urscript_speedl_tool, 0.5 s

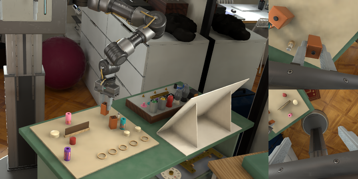R -385 416 1298, 0 100 0, -94 0 -34, 110. L -33 853 1453, 0 100 0, -85 0 53, 29. Base. Camera 925, 6 46 89, 99 -12 0

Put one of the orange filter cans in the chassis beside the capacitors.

speedl(in_tool([0.000, 0.000, 0.000, 0.00, 0.00, 0.00]), a=5) # right
rq_move(0) # right
speedl(in_tool([0.000, -0.001, -0.038, 0.00, 0.00, 0.00]), a=5) # left
rq_move(255) # left
set_base([0.000, 0.000, 0.000])
